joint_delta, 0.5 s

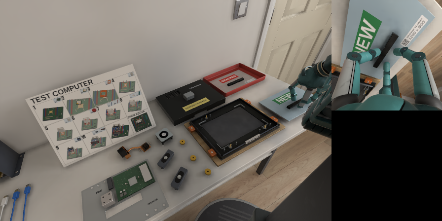R joints 22 24 89 37 -95 120, 521 -105 41, 0 0 -100, -67 -74 0, 37, tips 0 -26 152, 23 13 152, -23 13 152. Torso joints 668. Base. Camera -183 183 559, 65 36 -67, 37 -92 -13

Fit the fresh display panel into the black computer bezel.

R500498495500506495488t500501500i493496500m507496500 B500500500
